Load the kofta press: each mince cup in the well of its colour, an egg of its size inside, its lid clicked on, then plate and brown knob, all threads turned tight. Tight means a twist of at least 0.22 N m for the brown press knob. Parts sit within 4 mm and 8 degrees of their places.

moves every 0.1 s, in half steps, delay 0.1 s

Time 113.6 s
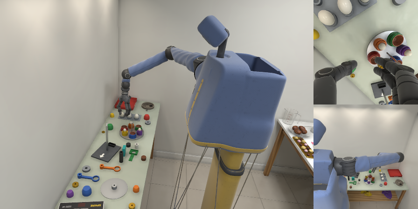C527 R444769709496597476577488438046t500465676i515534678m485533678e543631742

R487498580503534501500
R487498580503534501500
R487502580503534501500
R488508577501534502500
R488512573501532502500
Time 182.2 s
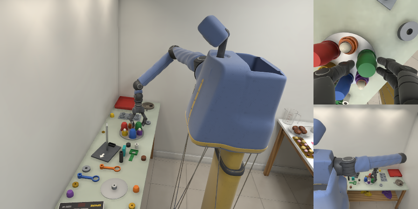C527 R480786695505599488593500536061t500458676i515541678m485541678e550629744

R504464498
R505436488
R508412473500498500500
R513410449502494499500
R517428427502494499500t500500501
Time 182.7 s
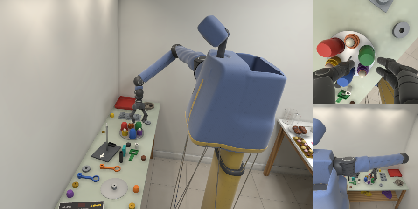C527 R481774693504599488593500536061t500458676i515541678m485541678e556625746

R516456409502492499500
R515486398502490499500e450504488
R514502392502490499500e434506484
R510502390503490501500e427512479
R510502390503490501500e422516474
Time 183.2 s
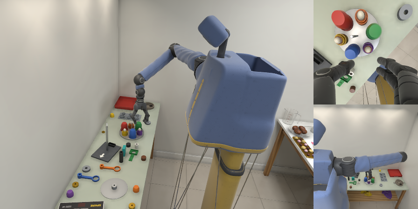C527 R485764669505599490590500543061t500458677i515541678m485541678e547625744

R508502390500490500500e415516467
R505502392500490500500e409516459
R502500392501492502500
R499502391501492502500
R498502389503490501500
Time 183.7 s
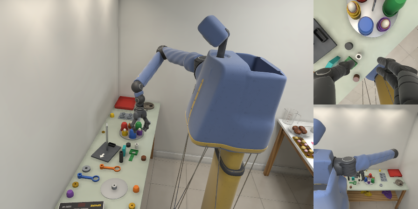C527 R487765639504600493586500551061t500458677i515541678m485541678e521630733

R498502389503490501500e397524429
R498502392501490502500e405520427
R498502392501490502500e407520419
R498502392501490502500e411520412
R497502390501490502500
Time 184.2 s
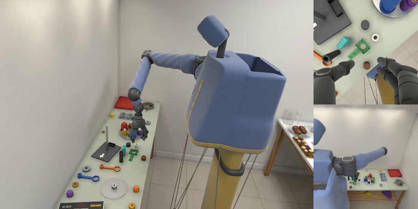C527 R485766609504600495581500559061t500458677i515541678m485541678e492637711

R498502392503492501500
R497502390503492501500
R498502389501490502500e432518396
R501502390501490502500e438516390
R502502392501490502500e446516393
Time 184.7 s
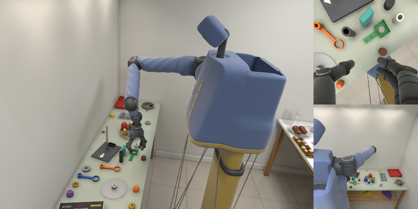C527 R484768579503600497575499566061t500458677i515541678m485541678e468643681

R506502390501490502500
R508502393502490504500
R509502392502490504500
R513502390501490502500
R517512393501492502500e478520389
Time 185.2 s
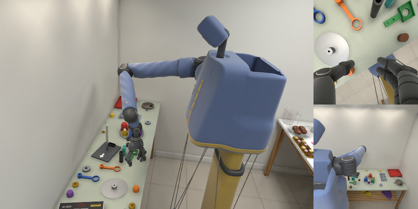C527 R485769550502600499568499573061t500458677i515541678m485541678e455648647

R518528404501492502500e488526395
R518540417501492502500e490514403
R517548431499494503500e492502411
R512538455499496503500e497504445
R506524474
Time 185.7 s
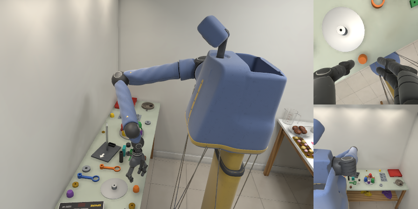C527 R489778525501600501563499578061t500458677i515541678m485541678e451652616

R503510489
R503502496
hold
hold
hold
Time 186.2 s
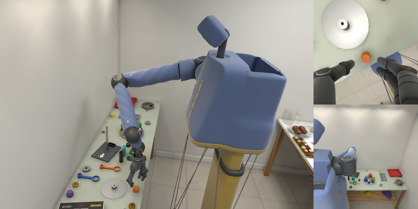C527 R490781521500600500562500578061t500458677i515541678m485541678e451654612

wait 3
R502500499
hold
hold
R500526500t500502500i500498500m500498500
R500554500500498500500t500506500i500495500m500495500
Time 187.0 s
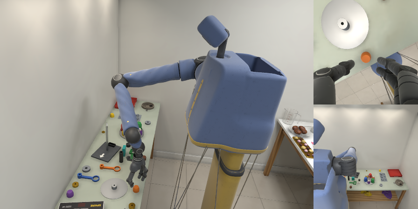C527 R490782521500600500562500578061t500458677i515541678m485541678e451654612

R502564499
R500556500t500501500i500499500m500499500
R502536499t500505499i500496500m500496500
R502518499t500501500i500498500m500497500
Rt500505499i500497500
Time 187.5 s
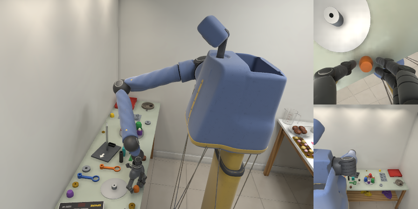C527 R490796522500600500561499579050t500464677i515536678m485536678e454663612

Rt500499500i500499500
Ri500501500
Ri500501500
Rt500504500i500496500m500496500
Ri500495500m500495500
Rt500505500i500495500m500495500
Rt500505500i500495500m500495500
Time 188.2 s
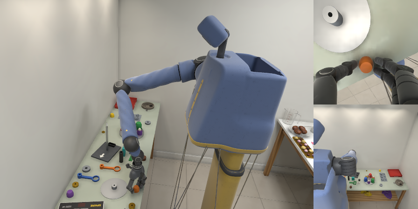C527 R490797522500600500561500579042t500467676i515532678m485532678e454664612

Rt500505500i500495500m500495500
Rt500501500i500495500m500499500
Rt500504499i500497499m500497499
Rt500514496i500491497m500489497
Rt500523491i500484494m500483494
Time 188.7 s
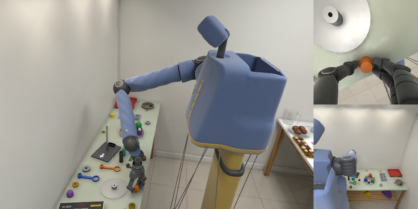C527 R490797522500600500561500579035t500470677i515527678m485528678e454664612

Rt500525490i500482494m500480494
R501494497t500525490i500481494m500480493
R503476496
R503452501t500519493i500485495m500483495
R500424512t500517495i500487497m500485496e484446516
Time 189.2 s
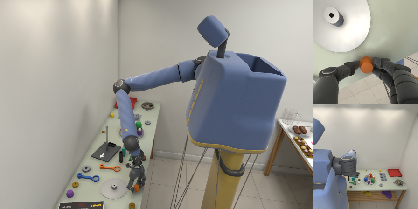C527 R490795521500600500561500579032t500473676i515527678m485527678e454663612

R496406523500498500500t500518494i500486496m500484495e480430527
R495406541500496500500e483426548
R493416563502496499500t500521493i500484495m500482495e490434569
R490438581502494499500t500523491i500482494m500480494e499448590
R488462595502492499500t500524490i500481493m500479493e508460605
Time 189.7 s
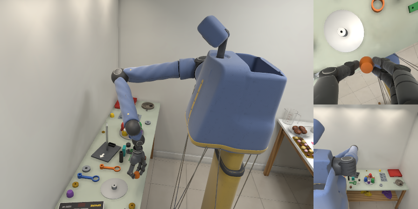C527 R488772531500600500560501580032t500472676i515527678m485527678e450645623

R486478603502492499500i500481494e516468612
R486486603502492499500e522472616
R486490603500492500500t500519494i500485496m500483495e530472618
R487490605500492500500t500516494i500487496m500485495e539474620
R487488605502494499500
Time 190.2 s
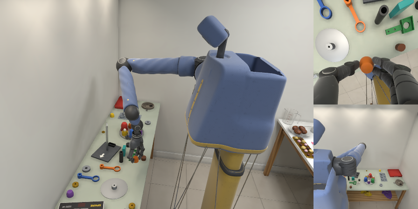C527 R484766560500600499553501585032t500473676i515527678m485528678e454636653

R486488603502494499500
R486490603502492499500
R486490603502492499500e561472610
R486488603500492500500e569468608
R486486603500492500500
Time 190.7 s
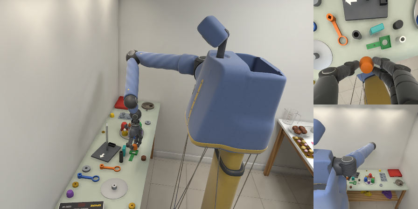C527 R480764589500600500547500588032t500472676i515526678m485527678e469629685

R486488603503494501500
R484488604503494501500t500518494i500486496
R487488605500492500500t500520493i500485495m500484495e590474594
R488488603500492500500t500522492i500483495m500482494
R486488603503492501500t500524491i500481494m500480493
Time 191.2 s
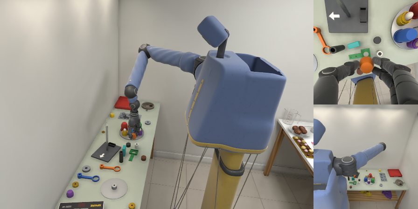C527 R475761619500600500541500591032t500472676i515526678m485527678e491622712

R486488603503492501500
R484488604500492500500t500522492i500484495m500482494e601498572
R487488605500492500500t500524491i500482494m500480494e605508566
R489488604502494499500
R488488603503494501500
